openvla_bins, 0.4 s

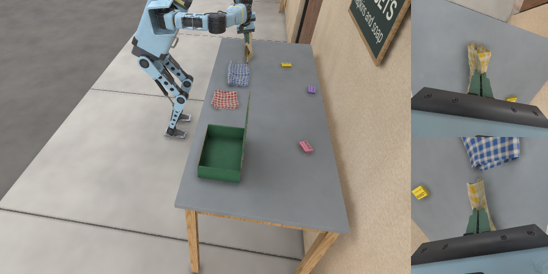R 280 -636 1819, 21 70 68, -96 2 27, 2. L 307 -751 1930, 21 71 67, 96 -4 -27, 2. Base. Camera 973, 0 -70 -71

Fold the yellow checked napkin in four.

107 141 146 124 144 112 0 107 141 146 124 144 112 0 128 128 128
